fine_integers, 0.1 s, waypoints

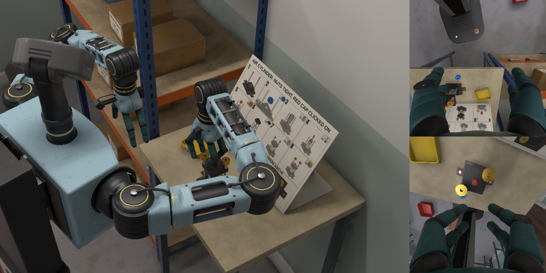R 411 -94 175, -9 -1 -100, 8 -100 0, 34, tips 19 -25 131, 19 25 131, -19 25 131, -19 -25 131. L 296 95 231, 0 1 -100, 24 97 0, 112, tips 19 66 131, 19 -66 131, -19 -66 131, -19 66 131. Base. Camera -307 -852 1255, 49 52 -69, 73 -68 1
41083,-9393,17480,31290,1246,-1372,3416,1854,-2513,13093,1857,2523,13113,-1857,2519,13113,-1857,-2521,13113,29594,9545,23149,-3714,-31162,-78,11170,1857,6604,13107,1857,-6611,13103,-1857,-6610,13103,-1857,6604,13106,0,0,0

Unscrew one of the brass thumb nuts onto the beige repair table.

41053,-9338,17526,31311,1409,-1297,3432,1859,-2535,13097,1857,2595,13135,-1857,2592,13135,-1857,-2594,13135,29362,8122,23149,-3994,-31188,8,11170,1857,6604,13107,1857,-6611,13103,-1857,-6610,13103,-1857,6604,13106,292,608,105
